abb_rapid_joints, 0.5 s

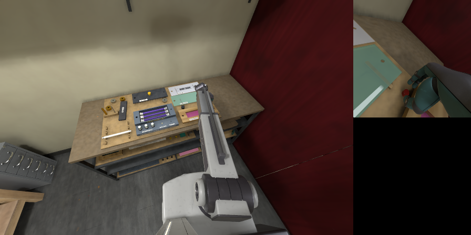R joints 7 81 217 -35 -67 74, 780 -186 871, -1 1 -100, 32 -95 -1, 28, tips 15 26 122, 24 69 123, 7 69 123, -8 31 79, -18 32 70. Torso joints 686. Base. Camera 28 164 1658, 60 -6 -80, -9 -100 0
MoveAbsJ [7.3,80.6,216.7,-35.4,-67.3,73.7], vmax, fine, tool0;
g_MoveTo 27.7;
Set_thumb [14.9,26.3,122.1];
Set_index [24.0,69.0,123.2];
Set_middle [6.5,69.0,123.0];
Set_ring [-8.4,31.5,78.8];
Set_little [-18.0,32.2,70.4];
Set_torso [686.4];
Set_base [0.0,0.0,0.0];

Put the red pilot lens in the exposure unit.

MoveAbsJ [7.3,79.8,216.4,-35.3,-66.5,74.9], vmax, fine, tool0;
g_MoveTo 28.0;
Set_thumb [15.1,26.4,122.7];
Set_index [24.0,69.2,123.3];
Set_middle [5.8,69.3,123.1];
Set_ring [-8.4,31.4,78.4];
Set_little [-17.5,32.3,70.6];
Set_base [-0.1,0.0,0.0];
